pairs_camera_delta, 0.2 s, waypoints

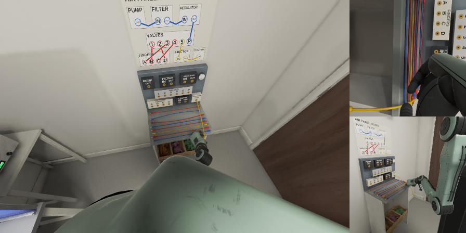R 197 159 886, 58 1 82, -63 -62 46, 11, tips 22 35 128, 23 77 131, 8 53 89, -14 49 79. Base. Head -65 52. Camera 1625, 0 -62 -79

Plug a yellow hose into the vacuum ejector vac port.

position x=-1 y=+30 z=+29 rotation rx=-3.5 ry=+1.2 rz=-13.0 grip=+1 thumb thumb_x=+0 thumb_y=+0 thumb_z=+0 index index_x=+0 index_y=+0 index_z=+0 middle middle_x=+0 middle_y=+0 middle_z=+0 ring ring_x=+0 ring_y=+0 ring_z=-1 | base forward=+0 left=+0 turn_left=+0.0 | head pan=+0.1 tilt=+0.0
